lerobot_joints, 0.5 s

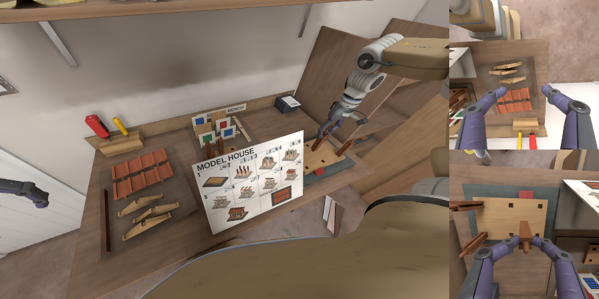R joints 118 64 -136 68 -75 20 2, 358 -587 199, 0 2 -100, 0 100 2, 14, tips 0 -14 145, 0 17 146. L joints 148 42 -123 124 -75 38 76, 308 294 366, 0 0 -100, -1 100 0, 60, tips 0 38 146, 0 -38 147. Torso joints 629. Base. Head -21 50. Camera 88 -29 644, 60 -23 -77, -36 -93 0
{"right_j1.pos": 117.8, "right_j2.pos": 63.5, "right_j3.pos": -136.0, "right_j4.pos": 67.8, "right_j5.pos": -74.8, "right_j6.pos": 20.2, "right_j7.pos": 2.0, "right_grip.pos": 11, "right_thumb_x.pos": 0.0, "right_thumb_y.pos": -13.6, "right_thumb_z.pos": 145.0, "right_index_x.pos": 0.0, "right_index_y.pos": 17.0, "right_index_z.pos": 146.0, "left_j1.pos": 147.5, "left_j2.pos": 41.8, "left_j3.pos": -122.6, "left_j4.pos": 124.2, "left_j5.pos": -74.7, "left_j6.pos": 38.2, "left_j7.pos": 75.9, "left_grip.pos": 47, "left_thumb_x.pos": 0.0, "left_thumb_y.pos": 38.3, "left_thumb_z.pos": 146.2, "left_index_x.pos": 0.0, "left_index_y.pos": -37.9, "left_index_z.pos": 146.8, "t1.pos": 628.9, "forward.pos": 0.0, "left.pos": 0.0, "turn_left.pos": 0.0, "pan.pos": -21.2, "tilt.pos": 50.0}

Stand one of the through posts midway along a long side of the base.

{"right_j1.pos": 116.1, "right_j2.pos": 72.7, "right_j3.pos": -135.3, "right_j4.pos": 65.0, "right_j5.pos": -74.5, "right_j6.pos": 17.6, "right_j7.pos": -8.6, "right_grip.pos": 0, "right_thumb_x.pos": 0.0, "right_thumb_y.pos": 12.4, "right_thumb_z.pos": 131.1, "right_index_x.pos": 0.0, "right_index_y.pos": -22.3, "right_index_z.pos": 122.5, "left_j1.pos": 147.5, "left_j2.pos": 41.8, "left_j3.pos": -122.7, "left_j4.pos": 123.9, "left_j5.pos": -74.8, "left_j6.pos": 38.2, "left_j7.pos": 75.6, "left_grip.pos": 48, "left_thumb_x.pos": 0.0, "left_thumb_y.pos": 38.3, "left_thumb_z.pos": 146.7, "left_index_x.pos": 0.0, "left_index_y.pos": -38.5, "left_index_z.pos": 146.9, "t1.pos": 628.6, "forward.pos": -0.1, "left.pos": 0.3, "turn_left.pos": 0.0, "pan.pos": -21.2, "tilt.pos": 50.0}
